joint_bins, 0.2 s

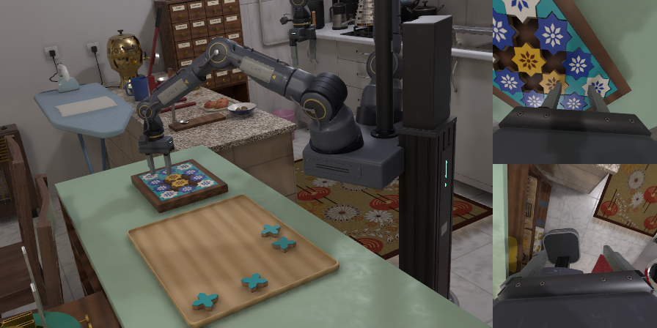R joints -4 9 11 102 -22 76 21, 397 -202 317, 0 0 -100, 0 -100 0, 110. L joints 4 65 -40 55 20 60 82, 603 403 52, 0 0 -100, 93 37 0, 51. Torso joints 531. Base. Camera -731 1443 694, 62 -69 -36, -77 -63 -11

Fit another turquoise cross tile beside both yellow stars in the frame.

128 128 128 128 128 128 128 255 123 113 126 154 126 118 121 127 128 128 128 128
